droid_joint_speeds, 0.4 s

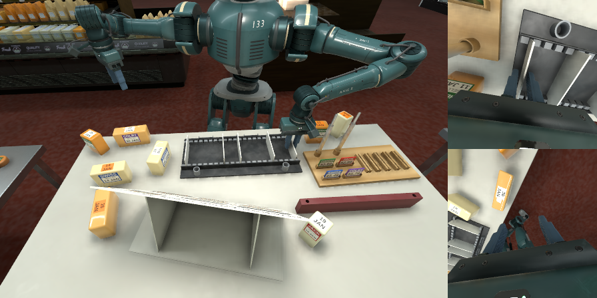R joints 106 96 -86 122 -80 108 -118, 299 -422 233, 0 1 -100, -56 -83 -1, 64. L joints 87 65 -109 132 75 -75 83, 317 240 43, -1 0 -100, 24 -97 0, 18. Torso joints 422. Base. Camera 894 108 595, -67 -15 -73, -20 98 -2

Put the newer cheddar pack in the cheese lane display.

[0.01, -0.04, 0.02, -0.05, 0.00, 0.04, 0.07, 0.48, 0.04, 0.02, 0.03, 0.03, 0.06, -0.04, -0.01, 0.83, 0.000, 0.000, 0.000, 0.000]
